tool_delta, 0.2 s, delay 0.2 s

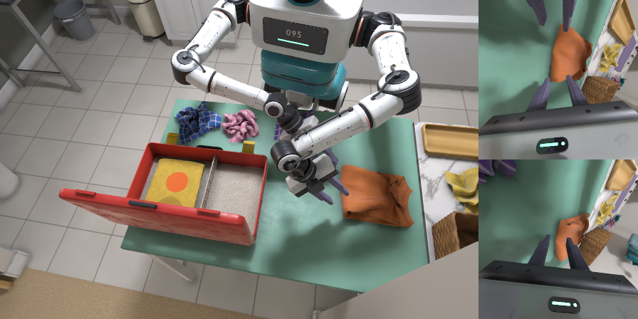R 205 868 482, 62 66 -42, 68 -72 -13, 42. L 207 834 351, 60 80 -8, 78 -57 25, 42. Base. Camera 932, -8 86 50, 100 9 0

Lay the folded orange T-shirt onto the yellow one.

R503496511492499502500 L501481504486494525500 B500500500
